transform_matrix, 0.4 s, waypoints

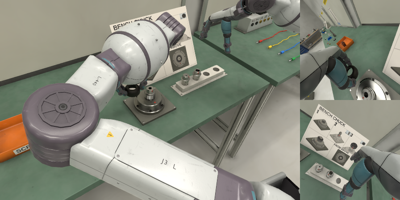R 776 -69 211, 0 0 -100, 98 20 0, 119, tips 21 -13 152, 30 128 154, 6 130 155. L 701 334 136, 0 -1 -100, -9 -100 1, 49, tips 21 -23 153, 30 -93 154, 6 -91 154. Camera 111 528 669, 66 -30 -69, -39 -92 3
right matrix: -0.203 0.979 0.002 0.776 0.979 0.203 -0.003 -0.069 -0.003 0.001 -1.000 0.211; gripper: 0.119; thumb: 0.021 -0.013 0.152; index: 0.030 0.128 0.154; middle: 0.006 0.130 0.155
left matrix: 0.996 -0.093 -0.004 0.701 -0.093 -0.996 -0.010 0.334 -0.003 0.010 -1.000 0.136; gripper: 0.049; thumb: 0.021 -0.023 0.153; index: 0.030 -0.093 0.154; middle: 0.006 -0.091 0.154

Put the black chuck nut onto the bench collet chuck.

right matrix: -0.201 0.980 0.001 0.776 0.980 0.201 -0.005 -0.068 -0.006 0.000 -1.000 0.212; index: 0.030 0.129 0.154; middle: 0.006 0.131 0.155
left matrix: 0.980 0.197 -0.012 0.708 0.196 -0.980 -0.016 0.279 -0.015 0.013 -1.000 0.136; gripper: 0.034; thumb: 0.023 -0.049 0.147; index: 0.029 -0.075 0.151; middle: 0.006 -0.082 0.152
